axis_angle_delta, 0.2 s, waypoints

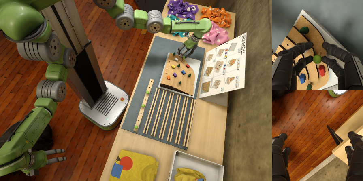R 268 -549 222, 0 0 -100, 54 84 0, 126, tips 18 -74 147, 18 74 147, -18 74 147, -18 -74 147. L 500 458 88, -16 -24 -96, 55 78 -29, 18, tips 19 17 147, 18 -17 147, -18 -17 147, -18 17 147. Base. Camera 608 -349 1028, -22 37 -90, 84 55 1

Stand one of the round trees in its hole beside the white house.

right position: 0.0 0.0 0.0; rotation: 0.93 0.37 0.04 0.1
left position: 0.1 0.0 -0.1; gripper: 1.8; thumb: 0.0 0.0 0.0; index: 0.0 0.0 -0.1; middle: 0.0 0.2 -0.1; ring: 0.0 -0.3 -0.1
base: 0.0 0.0 0.0
